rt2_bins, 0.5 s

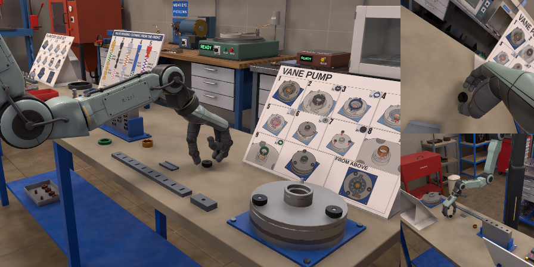R 489 430 31, 0 0 -100, 81 59 0, 42, tips 19 25 149, 31 87 150, 8 87 150, -14 49 80. Base. Camera 622 -575 430, -14 94 -31, 99 15 0

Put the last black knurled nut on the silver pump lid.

0 128 128 120 128 128 128 170 128 130 128 128 125 128 128 125 128 128 128 128 128 128 128
